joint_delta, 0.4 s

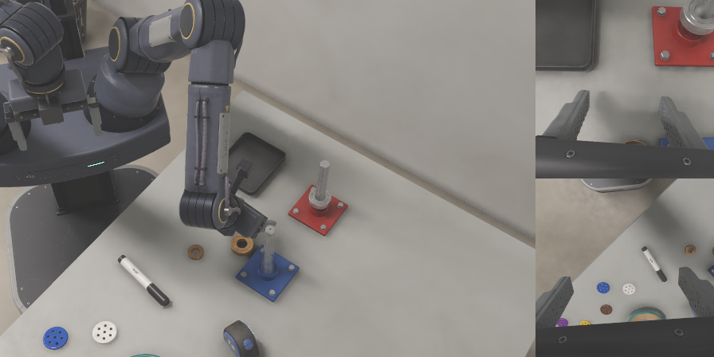R joints -55 27 -13 71 -9 97 43, 377 23 1151, 0 0 -100, 0 100 0, 110. L joints 4 41 2 95 -51 80 -27, 422 344 859, -35 50 -79, 82 57 0, 72. Torso joints 460. Camera 1245 100 2159, -56 18 -81, 27 96 3

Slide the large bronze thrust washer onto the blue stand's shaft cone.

L476478513541442475445500
